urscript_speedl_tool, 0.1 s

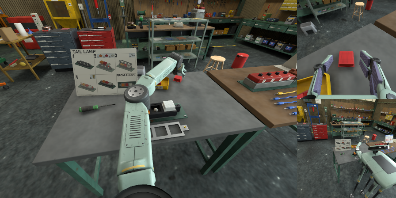R 231 416 807, 32 68 66, 90 1 -44, 75. Base. Head -7 40. Camera 494, 0 64 77, 100 0 0

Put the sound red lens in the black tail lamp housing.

speedl(in_tool([-0.014, 0.008, 0.029, -0.05, 0.04, -0.05]), a=5)
rq_move(101)
set_base([0.000, 0.000, 0.00])
set_head([0.00, 0.00])
